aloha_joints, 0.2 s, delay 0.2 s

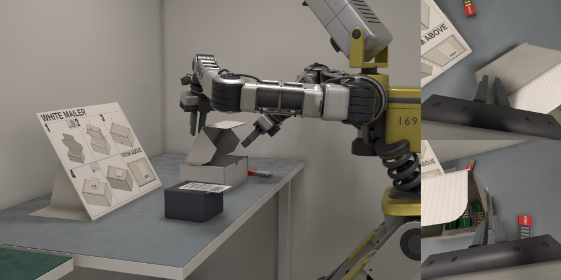R joints 104 48 -108 138 -135 81 95, 433 -150 888, 71 -1 -71, 2 -100 3, 14. L joints 94 19 -78 79 -93 86 14, 538 21 943, 22 -23 -95, -72 -69 0, 14. Torso joints 297. Base. Camera -100 1567 1143, 36 -92 -14, -93 -36 -1
[1.636, 0.333, -1.364, 1.376, -1.629, 1.496, 0.243, 0.13, 1.814, 0.836, -1.888, 2.408, -2.359, 1.411, 1.667, 0.13, 0.297, 0.000, 0.000, 0.000]

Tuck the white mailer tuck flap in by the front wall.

[1.634, 0.333, -1.367, 1.377, -1.631, 1.498, 0.244, 0.13, 2.028, 1.050, -1.731, 2.317, -1.768, 1.241, 0.995, 0.13, 0.297, 0.000, 0.000, 0.000]
